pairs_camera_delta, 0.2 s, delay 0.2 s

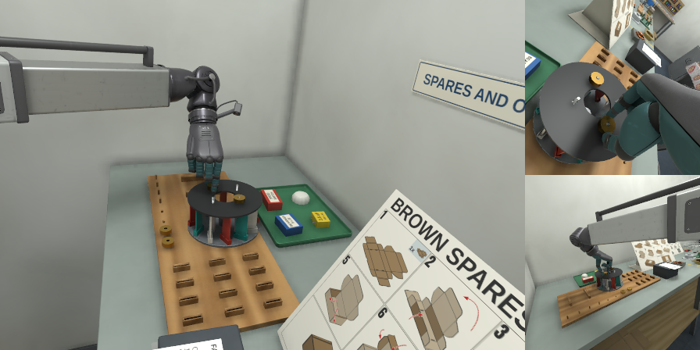R -115 21 801, -8 90 44, 24 44 -86, 3, tips 9 30 121, 17 64 123, 7 33 70, -8 28 65, -16 31 56. Base. Camera 1335, 9 -90 -43

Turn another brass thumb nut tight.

position x=+1 y=-1 z=+1 rotation rx=-1.5 ry=+13.2 rz=+7.5 grip=-3 thumb thumb_x=+11 thumb_y=+14 thumb_z=-4 index index_x=+1 index_y=-13 index_z=-3 middle middle_x=+0 middle_y=-1 middle_z=+0 ring ring_x=+0 ring_y=+0 ring_z=-2 little little_x=+0 little_y=+0 little_z=+1 | base forward=+0 left=+0 turn_left=+0.0
